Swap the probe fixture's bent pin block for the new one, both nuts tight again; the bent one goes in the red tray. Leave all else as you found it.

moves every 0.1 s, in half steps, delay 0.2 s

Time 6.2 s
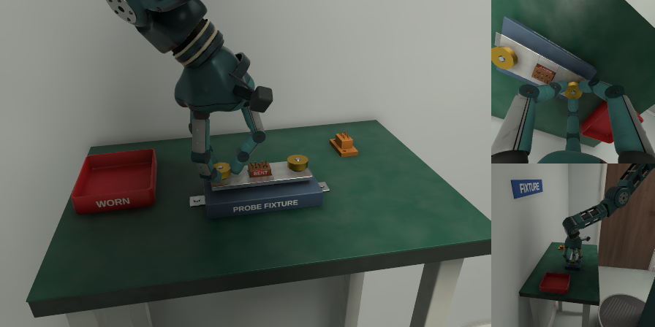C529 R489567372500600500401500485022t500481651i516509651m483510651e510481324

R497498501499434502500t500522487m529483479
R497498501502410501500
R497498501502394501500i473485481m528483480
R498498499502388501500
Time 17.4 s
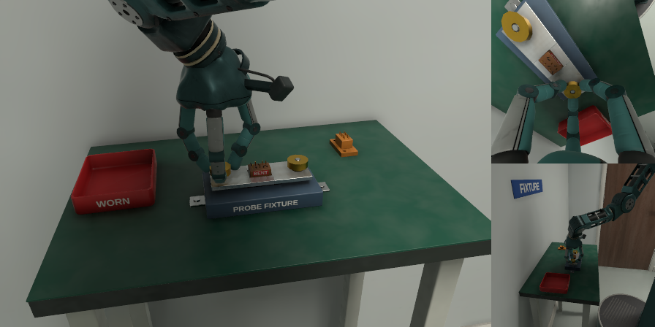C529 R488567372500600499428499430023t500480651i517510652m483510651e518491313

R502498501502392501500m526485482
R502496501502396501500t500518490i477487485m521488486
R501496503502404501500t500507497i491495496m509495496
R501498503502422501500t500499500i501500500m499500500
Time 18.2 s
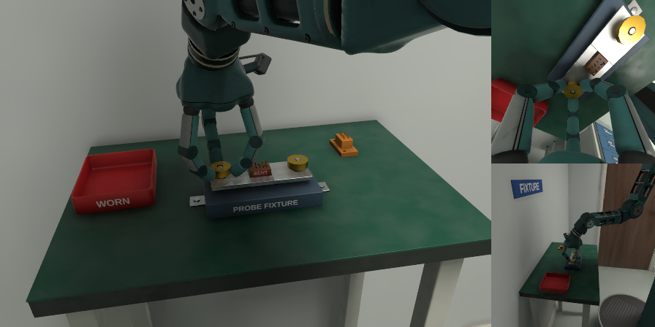C529 R488566372500600499518499402027t500478651i519511652m481511652e530498303

R500500500498606499500t500496501i505503500m495503500
R500500500498610499500t500496500
R499500502501612498500t500498501
R499500502501610498500t500501501i500500501m500500501
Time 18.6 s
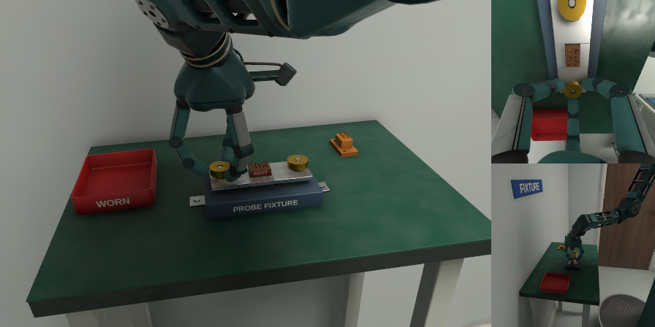C529 R488566372499600499444499417037t500473652i523513652m477513652e521493310

R500500500500600500500t500507501i494497501m505497501
R500500500498582499500t500512500i490494500m510494500
R500498500498526499500t500512500i489494500m511494500
R500498500500462500500t500505498i493496497m506496497
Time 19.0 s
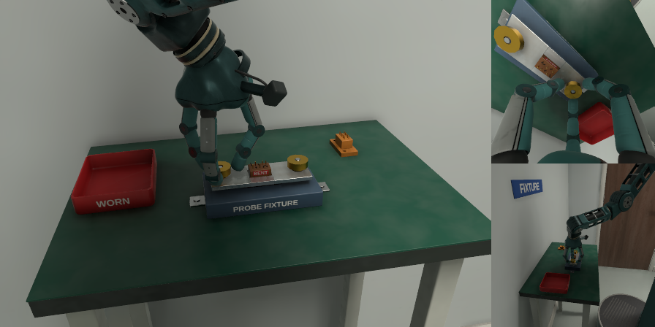C529 R488567372500600500403500476028t500479653i519511653m480511653e511483322

R500500500500420500500t500514491i481489488m516491489
R500500500500398500500t500523485i471483478m527485480
R500498500500388500500t500525485i470483478m528484480
R500496500502388501500
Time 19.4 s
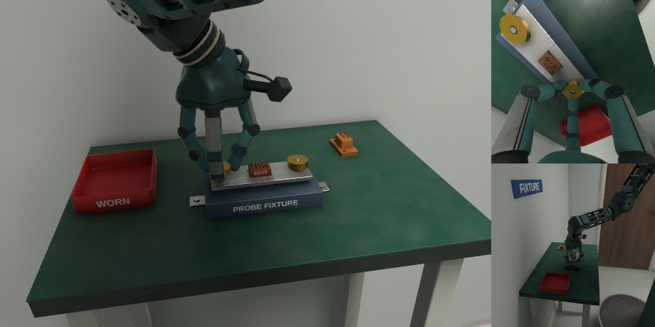C529 R488567372500600499425499434023t500480652i517510652m483510652e517490314

R502496501502390501500i472483479
R502496501502394501500t500522488i474485482m524486484
R502496501502404501500t500511495i487493493m512493494
R500496500502416501500t500499500i500500501m501500500
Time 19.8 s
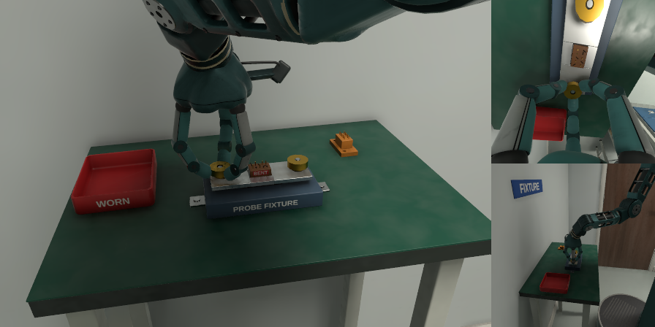C529 R488567372501600499498499400022t500480652i517510652m484509651e528497304

R501496503502466501500t500499500i501500500m499500500
R501498503499530502500t500499500i501500500m499501500
R500500500499576502500t500498500i501501499m499500499
R498500499500598500500t500496500i503502499m498501499
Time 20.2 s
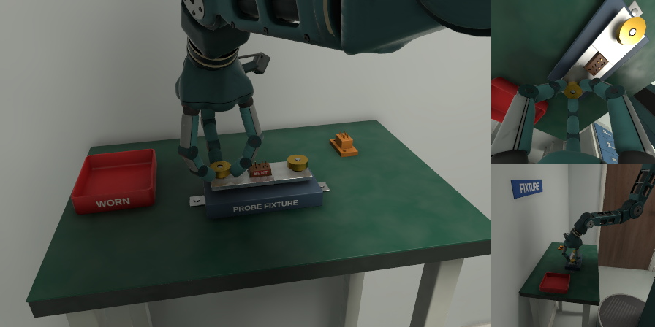C529 R488566372500600500522500402027t500478652i519511653m481511653e530498303

R500502500499606497500t500494500i505503500m495503500
R500500500499610497500t500495500i505503500
R500500500500610500500t500497500
R499500502500610500500t500501500i499500500m499500500
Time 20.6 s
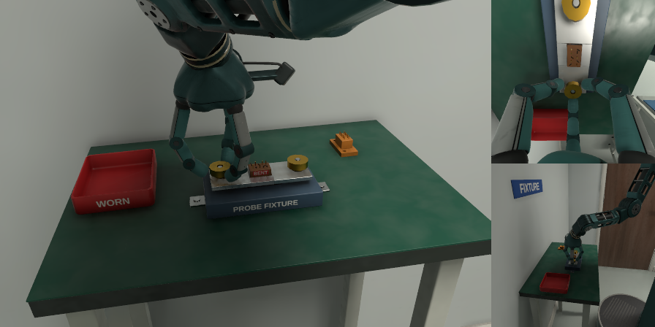C529 R488566372500600499447499415038t500472653i523513652m477513652e522494309

R500500500500602500500t500507500i494496500m505497500
R500498500500588500500t500512500i490494500m510494500
R500498500498560499500t500512500i490494500m510494500
R500498500498526499500t500501499i499499499m501500499
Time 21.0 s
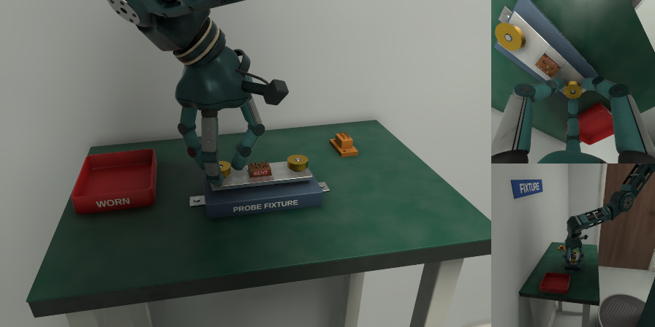C529 R488566372499600500403499474028t500478653i519511653m480511652e512484321

Rt500510494i487492492m512493493
Rt500519488i476486483m523487484
Rt500524486i471483479m529483479
R500498500500480500500
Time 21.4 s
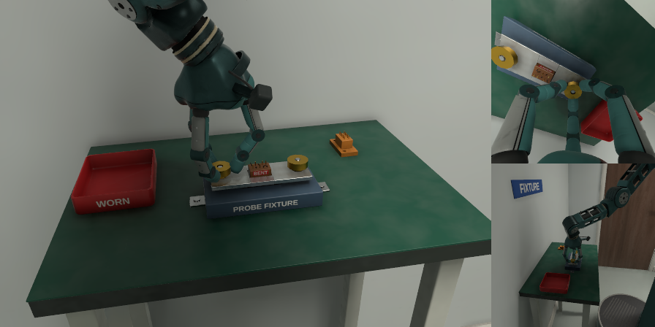C529 R488567372500600500401500485023t500480652i517510652m482510652e510481324

R500496500500448500500m528484481
R500496500502420501500
R500498500502400501500
R500496500502392501500
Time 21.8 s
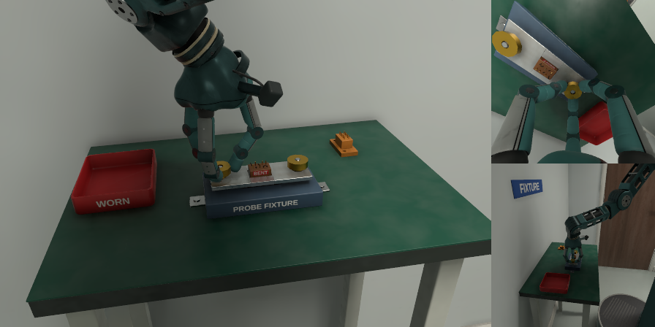C529 R488567372500600499412500452022t500481652i516509651m483510651e514487317

R500496500500390500500
R500498500500390500500
R500496500502392501500
R500496500502400501500t500512494i485491492m514491492
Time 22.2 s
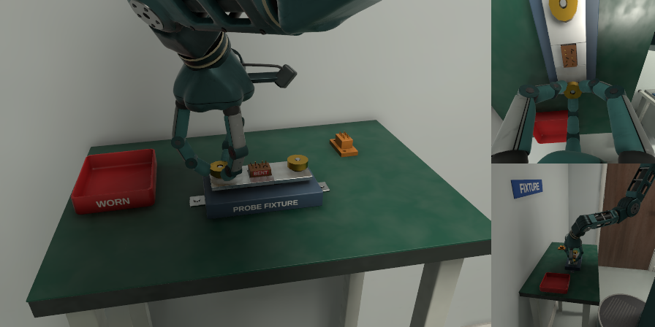C529 R488567372501600499465499406022t500480652i516509651m483510651e523494308

R500496500502412501500t500501500i499500500m500500501
R501496503502456501500t500499500i501500500m499500500
R501498503500520500500t500499500i501500500m499501500
R500500500500568500500t500498499i501501499m499500499
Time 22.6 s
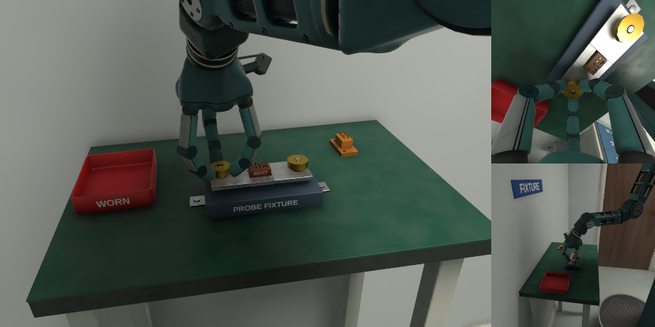C529 R488566372500600500532500405026t500479652i518510652m481511652e531498302

R498502499500594500500t500497500i501501499m499501499
R500502500498604499500t500495500i505503500m496502500
R500500500500608500500t500495500i506503500
R500500500500610500500m497502501
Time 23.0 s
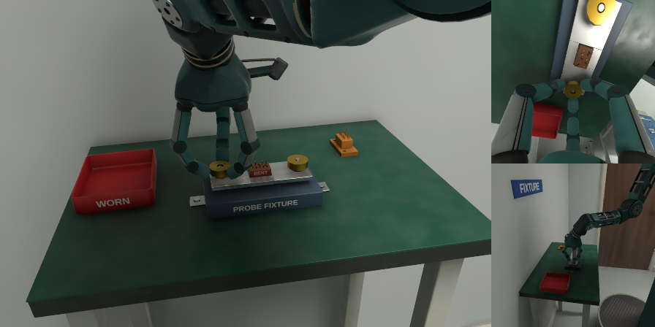C529 R488566372500600500480500402030t500476652i520512652m480512651e527497304

R500500500500612500500
R500498500498606499500t500505501i496498501m503498501
R500498500498592499500t500510501i491495501m509495501
R502500501498552499500t500511500i490494500m511494500
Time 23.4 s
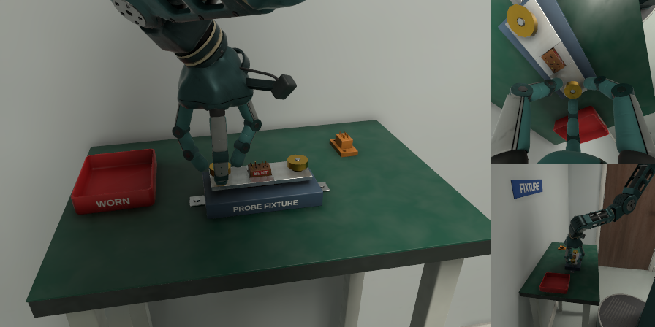C529 R488566372499600500410499457038t500473652i524514652m477513653e514487318

R500500500500486500500t500506500i494497500m502499499
R501500498500432500500t500508495i490494494m511493493
R499500497500404500500t500517490i478487485m522487485
R501500498500392500500t500524485i470483477m531482477
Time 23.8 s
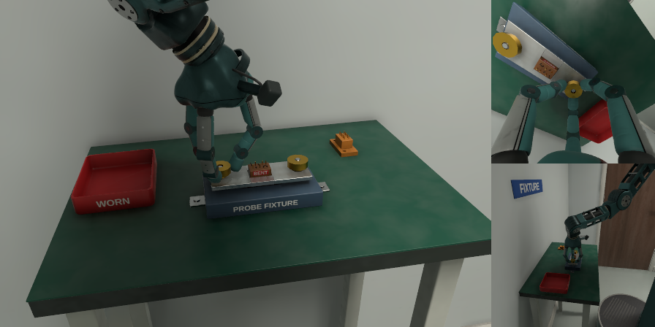C529 R488566373500600500410499456025t500480653i518511653m482510653e514487318

R501498498500388500500i472484480m530483479
R503496499502388501500
R503496499502390501500m528483480
R503496499502396501500t500515493i482490490m518489489
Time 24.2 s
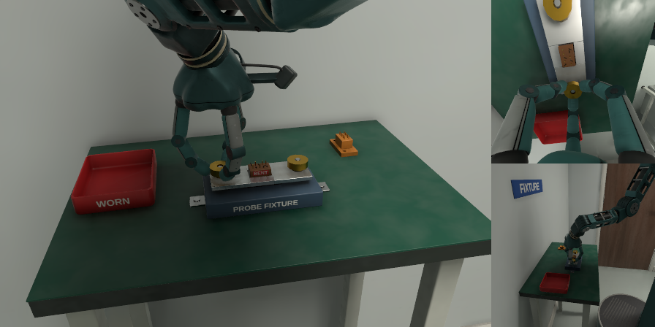C529 R488567372500600498469498405022t500481651i517510652m484509652e525495307

R502496501503406502500t500503499i497498499m503498499
R502496501503440502500t500499500i501500500m499500500
R502498501502504501500t500499500i501500500m499501500
R502498501500560500500t500499499i501501499m499500499
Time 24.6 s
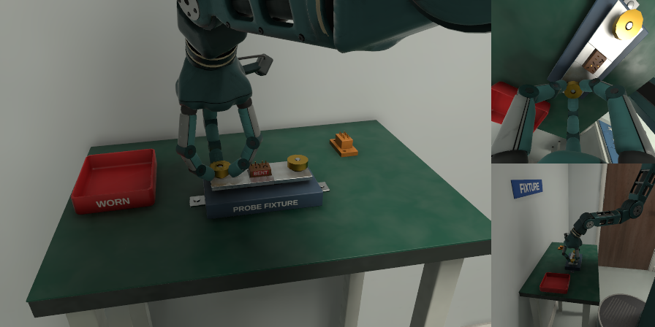C529 R488566372500600499532499405026t500479652i518510652m482510652e531498303

R499500502500590500500t500498499i502501499m499501499
R499500502501602498500t500495500i505503500m495503500
R499498502501608498500t500494501
R497498501502610501500t500496501i504502501
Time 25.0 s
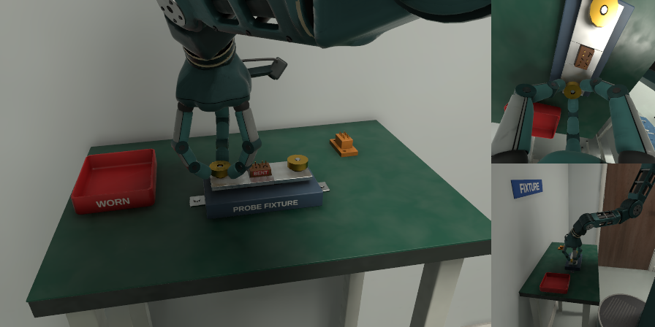C529 R488566372500600499474499403031t500475652i520512651m480512652e525496306

R497500501502610501500
R499500502500606500500t500504500i497499500m503498500
R500498500498594499500t500510500i492495500m508495500
R500498500498564499500t500512500i490494500m510494500
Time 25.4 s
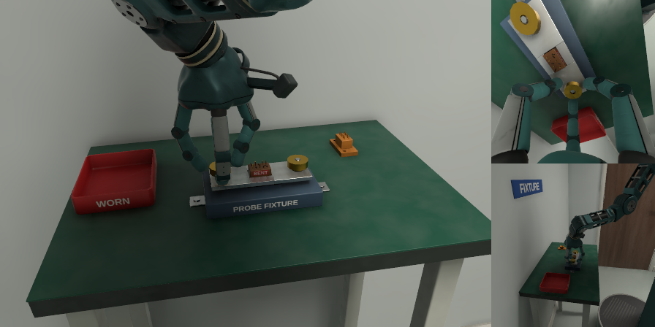C529 R488566372499600500412500453038t500472653i523513652m477513652e515488317

R500498500500502500500t500509500
R500500500500442500500t500506496i492495495m508495495
R501502498500408500500t500514491i481489487m518489488
R501502498500392500500t500523486i471483479m528484479
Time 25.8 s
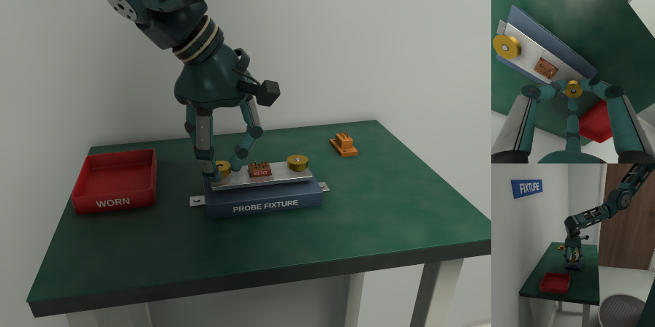C529 R488566373500600500409500460025t500480654i518510653m482510653e513486319

R500498500500388500500t500523486i472484479m528484479
R501498498500388500500t500523487i472484480m527484480
R503498499502390501500
R503496499502394501500t500516492i480488487m520489488
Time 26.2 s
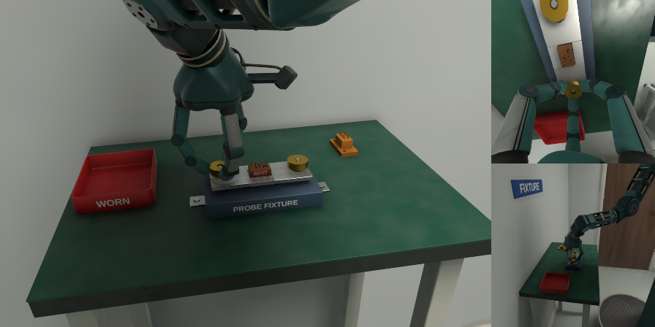C529 R488567372500600498466499406022t500481651i517510651m484509651e524495307

R503496499502406501500t500505498i494496497m506496497
R502496501503430502500t500499500i501500500m499500500
R502498501503490502500t500499500i501501500
R502498501502550501500t500499500i501501500m499500500
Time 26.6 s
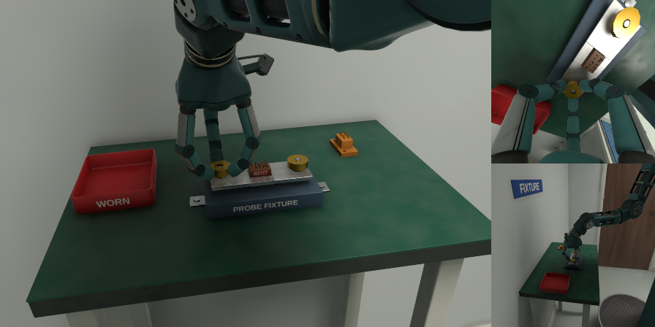C529 R488566372501600499527499404024t500480652i518510652m483510652e530498303

R500498500500586500500t500498500i502501500m499501500
R500500500500602500500t500495500i504502500m496503500
R499500502500608500500t500494500i504503500m495503500
R498500503500610500500t500496500
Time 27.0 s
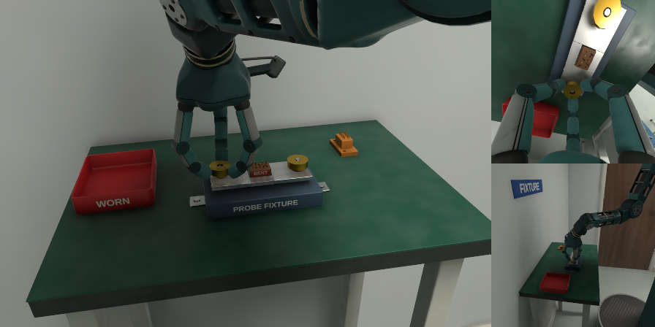C529 R489566372500600499478499402031t500476652i520512652m480512652e526496305

R497498501500610500500i502501500
R498498499500608500500t500502500i498499500m502499500
R500500500500598500500t500508500i493496500m507496500
R501498503499574497500t500511500i491495500m509495500
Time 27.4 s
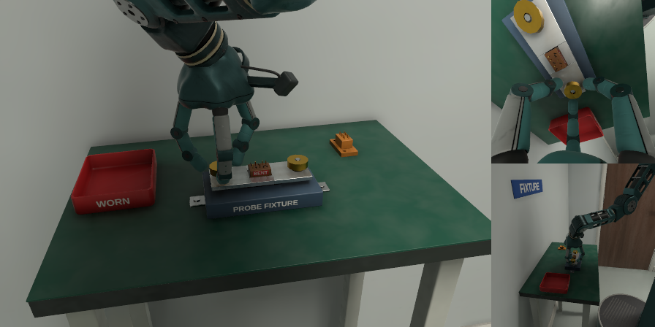C529 R488566372499600500414499450038t500472652i523513652m477514652e515488316

R500498500498514499500t500511500i490495500m510494500
R500500500500452500500t500503498i495497497m505497497
R498500499500412500500t500511493i483490489m516491490
R499500497500394500500t500520487i472484479m526485481
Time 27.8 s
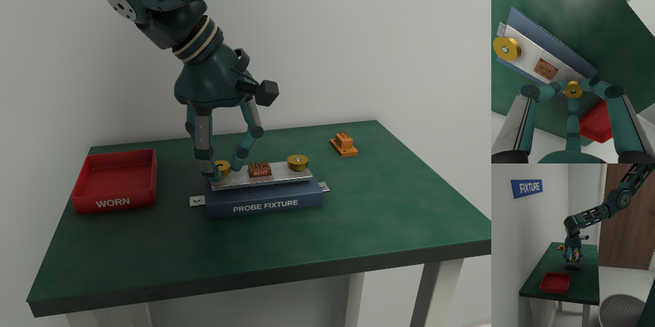C529 R488566373500600500407500463025t500480653i518511653m483510653e513486319

R501500498500388500500t500523487i471483479m528484480
R501498498502388501500t500522488
R501498498502390501500
R501496498502392501500t500517491i477486485m522488486
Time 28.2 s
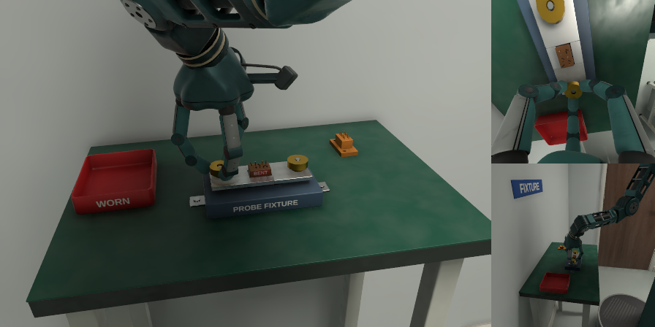C529 R488566372501600499453499412022t500481651i517510651m484509651e521493310

R503496499502402501500t500507497i490494495m509495495
R502498501502418501500t500499500i501500500m499500500
R502498501502450501500t500499500
R502498501502480501500t500498500i501501500m499500500
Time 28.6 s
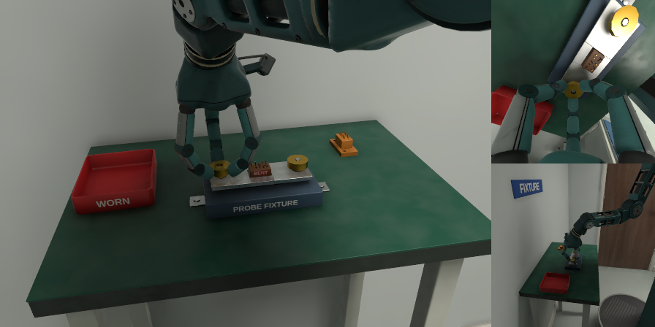C529 R488566372501600499532499405025t500480651i518510652m483510651e531498303

Rt500498500i501501500m499501500
Rt500496500i504502500m496502500
Rt500496500i504503500m495503500
Rt500496501m495503500
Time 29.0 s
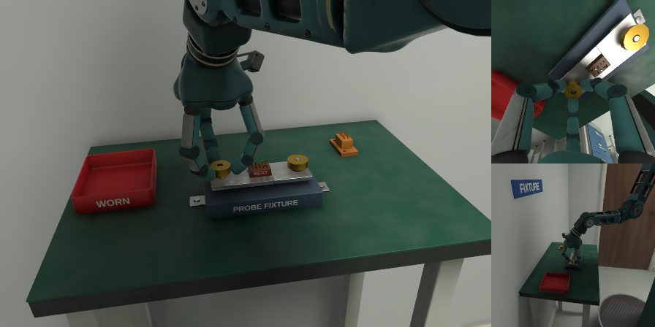C529 R488566372501600500540500408031t500476651i520512652m480512652e532498302

R500498500501504503500m497502501
R501500498499530502500t500498501
R501500498498560499500i501501500
R497500501500584500500
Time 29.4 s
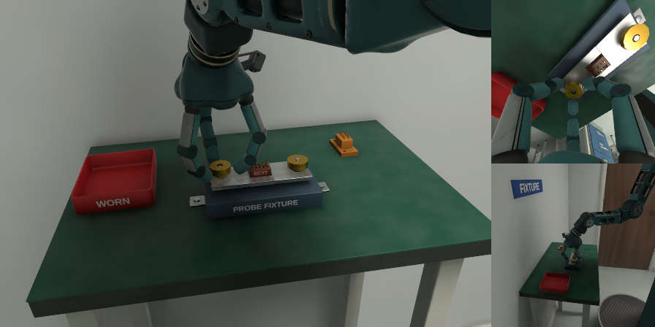C529 R489566372500600499531500405039t500473652i524514652m475514653e531498302

R497500501500598500500
R497500501500606500500
R499500502501610498500
R499500502501612498500
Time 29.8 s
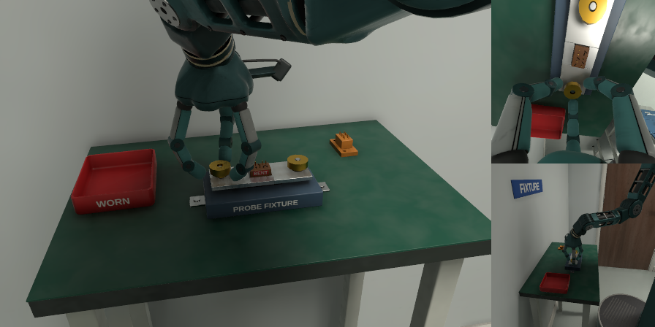C529 R488566372499600499463499407040t500472653i525514652m475514653e524495307

R499498502500610500500t500502500i499500500m502499500
R500498500500598500500t500507500i494497500m507496500
R500498500498582499500t500512500i490494500m511494500
R500498500498526499500t500512500i490494500m511494500
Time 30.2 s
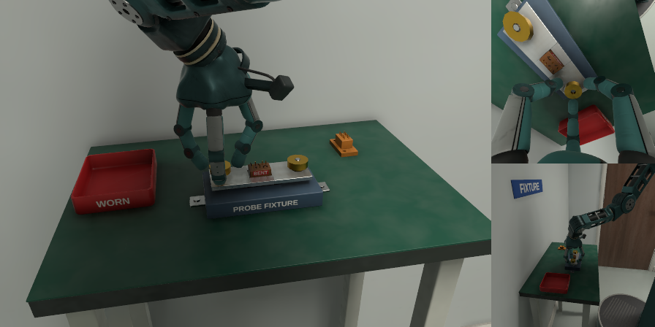C529 R488566372500600500407500462036t500475653i523513652m477513653e513486319

R500500500500462500500t500500499i494497500m505497499
R498500499499418502500t500509496i490494495m510494495
R499500497500398500500t500518490i478487486m521488486
R501500498500390500500t500527485i469482477m530483477
